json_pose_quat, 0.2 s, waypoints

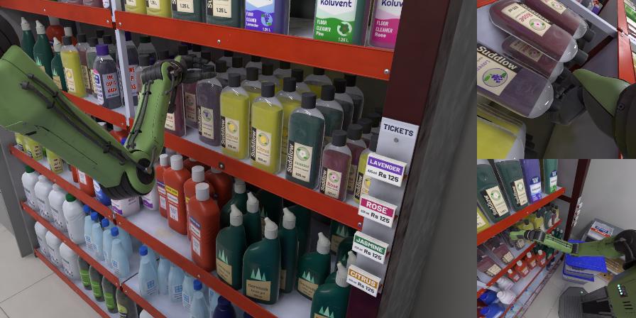R 681 -371 224, 65 -75 -12, 75 66 0, 28, tips 15 25 124, 21 67 126, 4 68 125, -13 63 121. Base. Camera -434 -622 534, 88 13 -46, 14 -99 0
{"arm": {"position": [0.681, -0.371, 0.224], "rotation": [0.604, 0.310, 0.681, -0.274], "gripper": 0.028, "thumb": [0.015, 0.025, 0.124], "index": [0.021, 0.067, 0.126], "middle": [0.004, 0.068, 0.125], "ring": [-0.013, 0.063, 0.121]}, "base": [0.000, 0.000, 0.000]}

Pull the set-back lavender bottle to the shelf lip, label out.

{"arm": {"position": [0.681, -0.371, 0.225], "gripper": 0.013, "thumb": [0.018, 0.055, 0.113], "index": [0.020, 0.048, 0.119], "middle": [0.005, 0.058, 0.122], "ring": [-0.013, 0.061, 0.121]}}
